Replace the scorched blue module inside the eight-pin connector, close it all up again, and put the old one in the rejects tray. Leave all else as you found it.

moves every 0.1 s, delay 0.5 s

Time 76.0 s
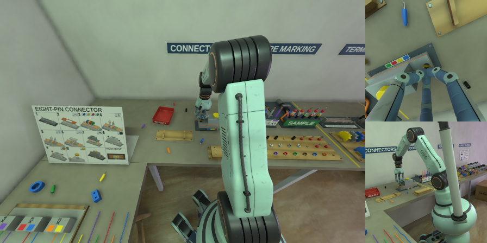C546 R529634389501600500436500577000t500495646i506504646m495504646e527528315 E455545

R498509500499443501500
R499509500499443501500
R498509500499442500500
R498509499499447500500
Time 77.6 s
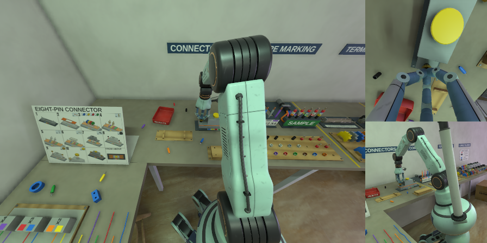C546 R529634390500600501473501404000t500496646i506504646m496504646e527528315 E455545

R500500500500555500500
R500500500500556500500
R500500500500556499500t500519488i477486482m524484481
R500500500500556499500t500513492i484491489m516489488
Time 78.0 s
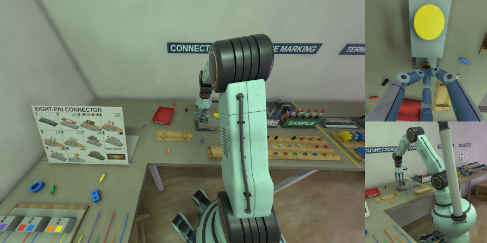C546 R529633389500600500443500418000t500495646i506504646m496505647e527527314 E455545

R500500500500556500500t500506497i493496496m508494495
R500500500500555500500t500502498i497499498m504497497
R500500500500555500500
R500500500500556500500m505497497
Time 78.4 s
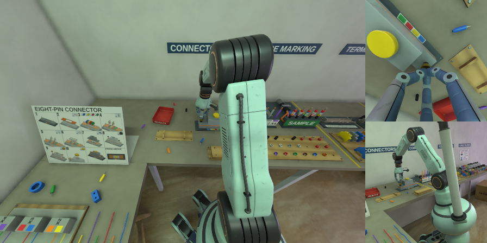C546 R529633389500600500401500486000t500495646i506504646m496505647e527527314 E455545

R500500500500556500500
R500500500500555499500i496498498
R500500500500556499500
R500501500501556500500
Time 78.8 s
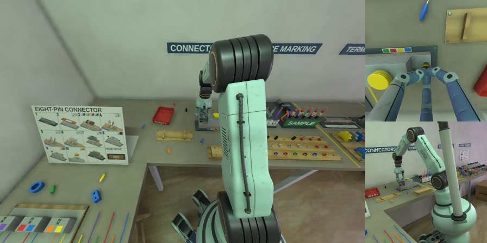C546 R529633389500600500423500564000t500494647i507504647m495505647e527527314 E455545

R500501500501556500500
R500500500500555500500
R500500500500556500500
R500500500500556499500
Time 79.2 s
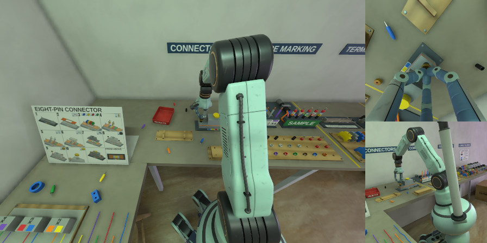C546 R529632389500600499506501600000t500493646i507505647m494505647e527527314 E455545

R500500500500556499500
R500500500501555500500
R500500500501555500500
R500500500500556500500t500503498
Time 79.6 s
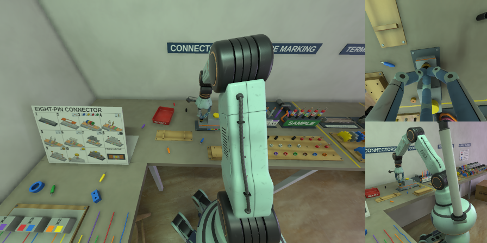C546 R529633389500600500571500571000t500493646i508505647m494505647e527527314 E455545

R500500500500556500500
R500500500500556499500
R500500500500556499500
R500501500500552500500
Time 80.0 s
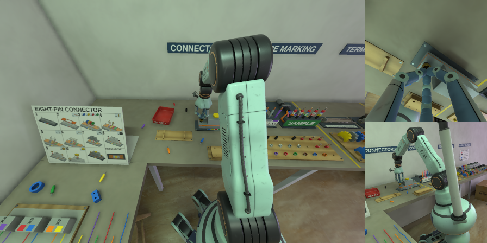C546 R529633389500600500599500485000t500493646i508505647m494505647e527527314 E455545

R500506500500532500500
R500511500500508500500
R500509500500479500500
R500508500500456500500t500507496i491495495m509495495
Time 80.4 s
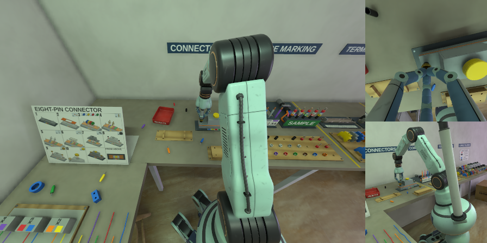C546 R529633389500600500555500417000t500493646i508504647m494505647e527527314 E455545

R500508501499446500500t500515492i482490488m518489488
R500508501499443500500t500522486i474485479m527484478
R500507501500443500500t500522487i474485480m527484479
R500507500500443500500
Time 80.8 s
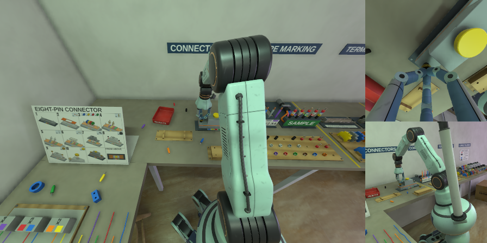C546 R529634389500600500520500402000t500493646i508504646m495505646e527528315 E455545

R501507500499443500500
R501507500499443500500
R501507500499442500500t500522487m527483479
R501508500499443500500
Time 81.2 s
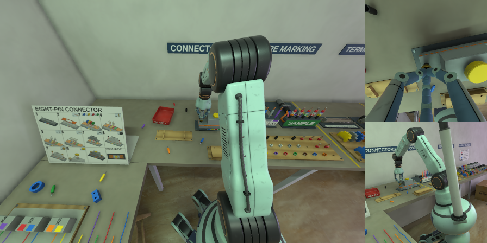C546 R529634390500600500580500440000t500495645i506504645m495504646e527528315 E455545

R501508500499443500500
R501508501499444500500
R501508501500443500500
R500508501500443501500
